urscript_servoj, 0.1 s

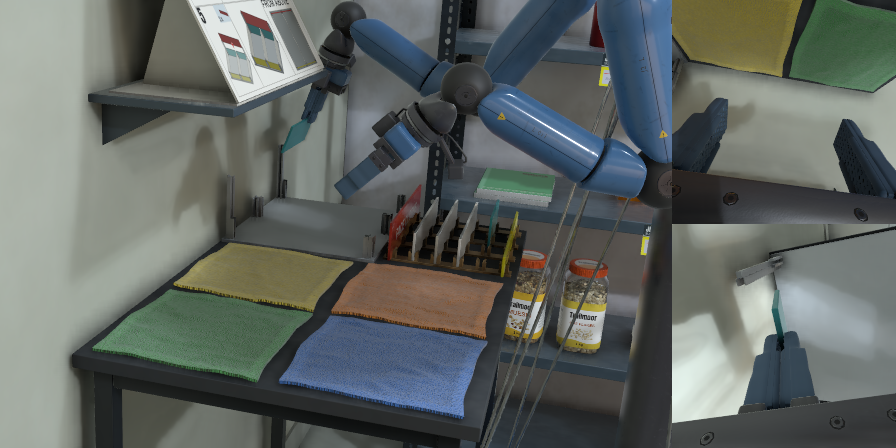R joints 9 27 91 3 -99 -98, 644 -292 1036, 33 0 -94, -94 0 -33, 4. L joints 12 -27 144 9 -72 -11, 403 250 1047, 71 0 -71, 0 100 1, 94. Torso joints 772. Base. Camera 83 1574 1395, 24 -92 -30, -96 -27 6
servoj([0.1572, 0.4729, 1.5877, 0.0579, -1.7233, -1.7144]) # right
rq_move(244) # right
servoj([0.2034, -0.4728, 2.5082, 0.1506, -1.2605, -0.1982]) # left
rq_move(0) # left
set_torso([0.772])
set_base([0.000, 0.000, 0.0000])

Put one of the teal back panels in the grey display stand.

servoj([0.1592, 0.5599, 1.4241, 0.0576, -1.6414, -1.7207]) # right
rq_move(240) # right
servoj([0.2042, -0.4729, 2.5081, 0.1514, -1.2607, -0.1987]) # left
set_base([0.000, 0.000, -0.0001])
